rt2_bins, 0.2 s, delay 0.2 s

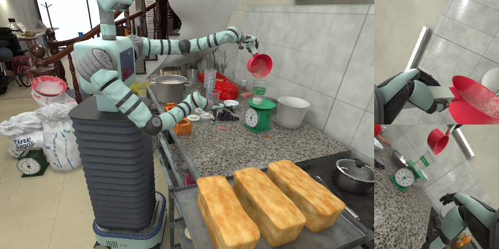R 563 34 226, 45 6 -89, 82 37 44, 81, tips 13 -23 96, 18 101 97, 3 101 98. L 741 396 533, 41 47 -78, -79 -25 -56, 27, tips 13 -19 105, 17 -58 106, 3 -58 106. Base. Camera 431 -1016 731, -5 88 -47, 100 7 3

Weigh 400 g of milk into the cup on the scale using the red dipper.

0 128 128 128 128 128 128 0 128 128 128 128 128 128 128 128 128 128 128 128 128 128 128 218 128 128 128 128 128 128 128 128 128 128 128 128
